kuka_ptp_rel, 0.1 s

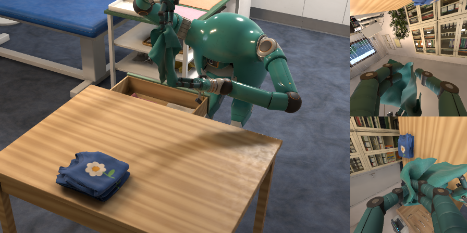R joints 156 52 -61 71 -100 93 49, 631 -62 1216, 72 21 -66, -67 0 -74, 0, tips 0 -6 143, 12 7 145, -12 7 145. L joints 86 58 -45 117 -20 -31 -20, 638 8 989, 73 -63 26, 55 77 32, 25, tips 0 21 146, 12 -20 147, -12 -20 147. Torso joints 270. Base. Camera 2224 766 1978, -75 -36 -55, -45 89 2

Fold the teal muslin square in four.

R: GRIP(0.3)
L: PTP_REL {A1 0.24, A2 -0.22, A3 -0.09, A4 -0.43, A5 0.05, A6 0.16, A7 -0.04}
